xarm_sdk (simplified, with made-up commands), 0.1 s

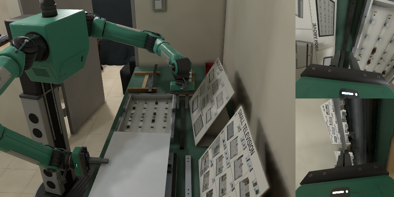R 495 -400 73, 97 24 -1, -1 0 -100, 2. L 676 72 97, 1 0 -100, -97 -24 -1, 30. Base. Camera 1009 -1196 814, -33 83 -46, 94 35 -5
right.set_servo_cartesian([494.6, -399.7, 72.6, -90.6, 0.4, -75.9])
right.set_gripper_position(13)
left.set_servo_cartesian([676.0, 72.4, 97.4, -179.5, -0.3, -76.1])
left.set_gripper_position(233)
base.move(0.0, 0.0, 0.0)

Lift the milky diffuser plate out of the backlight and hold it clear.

right.set_servo_cartesian([494.9, -398.7, 73.0, -90.1, 0.4, -75.9])
right.set_gripper_position(0)
left.set_servo_cartesian([675.7, 72.6, 97.5, -179.5, -0.3, -76.1])
base.move(0.0, 0.1, 0.0)
